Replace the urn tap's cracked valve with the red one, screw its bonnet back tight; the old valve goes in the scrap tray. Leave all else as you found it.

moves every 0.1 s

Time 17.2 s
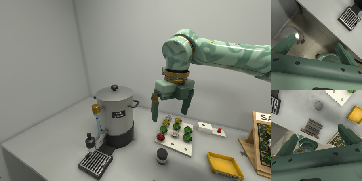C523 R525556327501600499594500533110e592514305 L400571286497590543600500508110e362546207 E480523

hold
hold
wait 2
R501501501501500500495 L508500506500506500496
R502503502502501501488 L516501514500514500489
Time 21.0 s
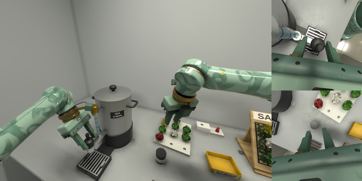C523 R532572339493597525597500526030e604526301 L449593332543590490478500403050e404563271 E480523

L500505499501509500500
hold
L500500500500500500497
L500499500500500500497
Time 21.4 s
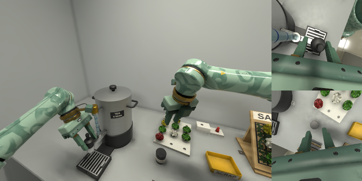C523 R532572339493597525597500526030e604527302 L449594333542590488472500404047e406563272 E480523

hold
L500499499
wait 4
L500499499
hold
hold
L500499498500500500477
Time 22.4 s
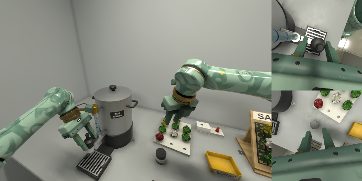C523 R532572339493597525597500526030e604527302 L449594332542590488472500404047e405563272 E480523

L500499497500497500500
L501500498500480501500
L501500500500461501500
L500500501500448500500e472516477
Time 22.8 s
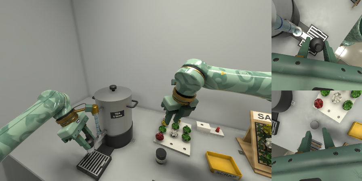C523 R532572339493597525597500526030e604527302 L449594333543590504508501400035e400566268 E480523

L500500501500441499500
L499500500500438499500
L499500500500439500500e486498489
L498501499500439500500
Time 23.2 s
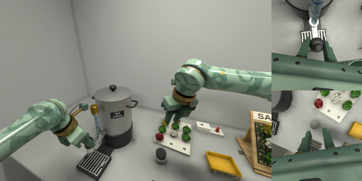C523 R532572339493597525597500526030e604527301 L448594334524590536583501444035e391568261 E480523

L498501498500439500500
L498501498500439500500
L499501497500439500500
L499500497500439500500
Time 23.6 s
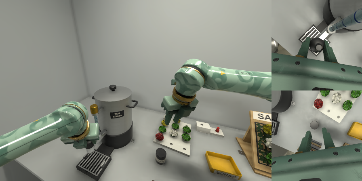C523 R532572339494597525597500526030e604526301 L447593334487590542596500529035e395558266 E480523

L499500496500440500500
L499500496501444500500e535468521
L500500496501451500500e533474516
R500499499 L501500497501470500500
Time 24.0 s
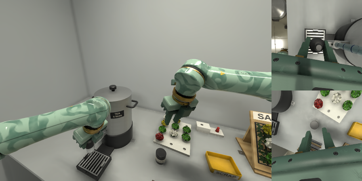C523 R532573339493597525597500526030e604527301 L446594333462590522550500586035e409545275 E480523

hold
hold
hold
L501499499500500500511
